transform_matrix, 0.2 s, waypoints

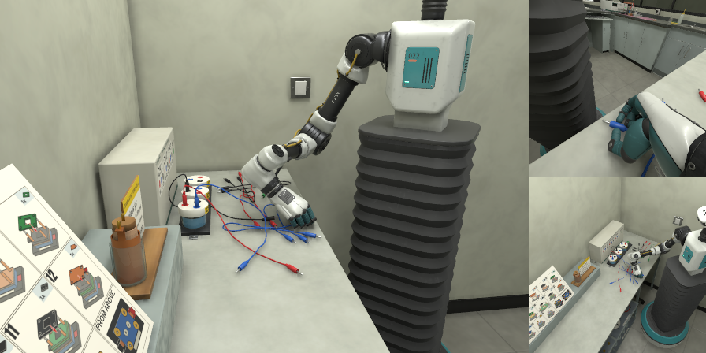R 265 -238 -4, -46 15 -88, 30 95 1, 4, tips 18 31 106, 18 57 108, 6 43 74, -10 40 66, -21 39 59. Base. Camera 1220 238 512, -79 -52 -33, -55 84 0
matrix: -0.836 0.301 -0.459 0.265 0.261 0.954 0.150 -0.238 0.483 0.005 -0.876 -0.004; gripper: 0.004; thumb: 0.018 0.031 0.106; index: 0.018 0.057 0.108; middle: 0.006 0.043 0.074; ring: -0.010 0.040 0.066; little: -0.021 0.039 0.059
base: 0.000 0.000 0.000

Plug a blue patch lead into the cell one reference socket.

matrix: -0.834 0.302 -0.461 0.264 0.262 0.953 0.150 -0.239 0.485 0.004 -0.875 -0.005; gripper: 0.001; thumb: 0.018 0.033 0.104; index: 0.019 0.051 0.106; middle: 0.006 0.044 0.074
